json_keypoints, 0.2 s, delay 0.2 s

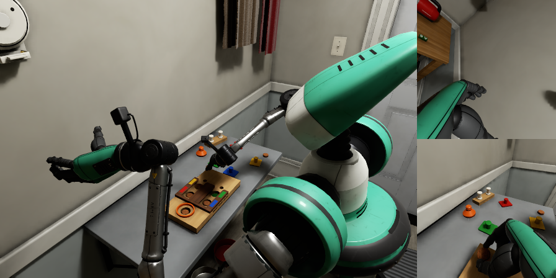R 561 -141 75, 53 14 -83, 27 -96 1, 12, tips 15 28 125, 15 65 126, 7 45 63, -10 43 56, -22 42 51. L 493 396 456, 99 -14 -4, -12 -93 35, 96, tips 15 12 123, 21 -106 124, 4 -106 125, -13 -107 122, -28 -104 102. Base. Camera -78 595 771, 57 -65 -50, -76 -65 -1
{"right": {"points": [496.7, -157.9, 175.4, 556.2, -125.5, 75.1, 564.9, -156.0, 75.5], "thumb": [15.3, 28.4, 124.7], "index": [14.9, 65.5, 125.5], "middle": [6.5, 44.6, 62.8], "ring": [-9.7, 42.8, 55.9], "little": [-22.1, 41.9, 51.1]}, "left": {"points": [374.2, 413.2, 460.2, 486.0, 342.3, 475.9, 499.9, 450.2, 435.5], "thumb": [15.0, 12.0, 123.1], "index": [21.1, -105.6, 124.2], "middle": [4.0, -106.2, 125.3], "ring": [-12.6, -106.9, 121.5], "little": [-28.1, -104.4, 102.2]}, "base": [0.0, 0.0, 0.000]}

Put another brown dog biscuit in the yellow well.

{"right": {"points": [476.3, -74.8, 161.2, 537.8, -47.6, 61.3, 543.1, -66.9, 61.3], "thumb": [16.2, 40.1, 121.8], "index": [17.1, 54.0, 122.5], "middle": [6.5, 44.6, 62.7], "ring": [-9.9, 42.2, 56.3], "little": [-21.8, 42.0, 51.2]}, "left": {"points": [374.0, 413.4, 460.3, 485.7, 342.4, 476.0, 499.7, 450.3, 435.8]}, "base": [0.0, 0.1, 0.000]}
